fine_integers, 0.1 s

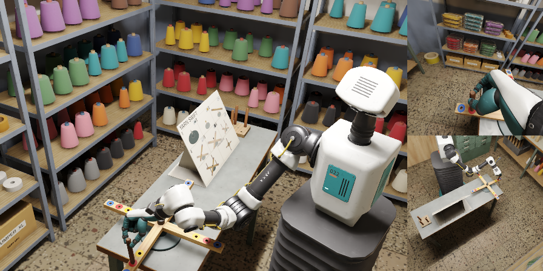R 568 -416 147, 46 3 -89, 12 -99 3, 3, tips 17 33 124, 16 57 125, 6 45 63, -10 43 56, -22 42 51. Base. Camera 1056 258 1044, -66 -54 -52, -66 75 6
56799,-41584,14697,-30408,-1976,-7525,255,1651,3338,12354,1600,5732,12458,624,4453,6307,-1027,4253,5579,-2169,4153,5066,0,0,0

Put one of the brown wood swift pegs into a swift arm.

56678,-41264,14800,-30682,-2141,-7857,0,1806,6342,11046,2194,2893,10964,616,4447,6334,-1041,4280,5541,-2110,4123,5096,8,28,1
